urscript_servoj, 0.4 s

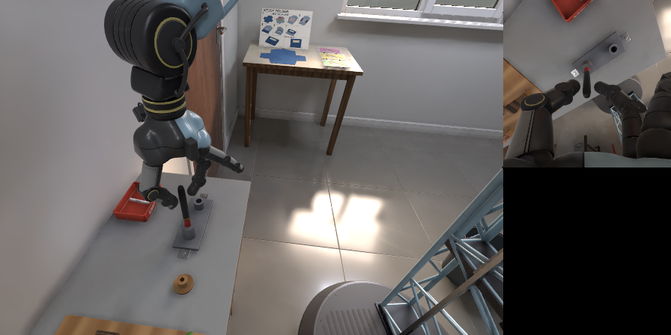R joints 59 88 59 106 82 -60 8, 647 -139 996, 0 -1 -100, -75 -66 0, 24, tips 0 -24 176, 30 121 160, 0 23 178, -30 124 157. Torso joints 873. Camera 551 212 1353, -8 -76 -64, -100 7 4
servoj([1.0230, 1.5391, 1.0379, 1.8490, 1.4354, -1.0530, 0.1311])
rq_move(216)
set_thumb([0.000, -0.024, 0.176])
set_index([0.030, 0.121, 0.160])
set_middle([0.000, 0.023, 0.178])
set_ring([-0.030, 0.124, 0.157])
set_torso([0.873])

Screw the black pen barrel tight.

servoj([1.0098, 1.5225, 1.0130, 1.8436, 1.4510, -1.0211, -0.5757])
rq_move(215)
set_thumb([0.000, -0.025, 0.176])
set_index([0.030, 0.126, 0.155])
set_torso([0.877])
